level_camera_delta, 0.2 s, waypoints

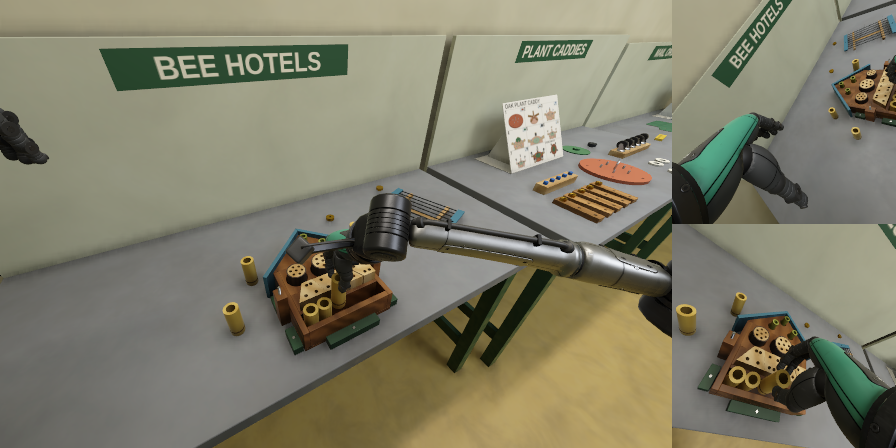R 9 381 345, -3 100 1, -32 -1 95, 23, tips 15 29 124, 23 67 125, 6 68 125, -10 43 56, -22 42 51. L -362 124 246, 0 100 0, -7 0 -100, 96, tips 15 12 123, 21 -106 124, 4 -106 125, -13 -107 122, -28 -104 102. Base. Head -5 31. Camera 520, 1 59 81, 100 -1 0

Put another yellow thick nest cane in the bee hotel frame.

R499506500501500499485t501509498i500497499m500496499r500500500l501499501 L500500500 B500500500
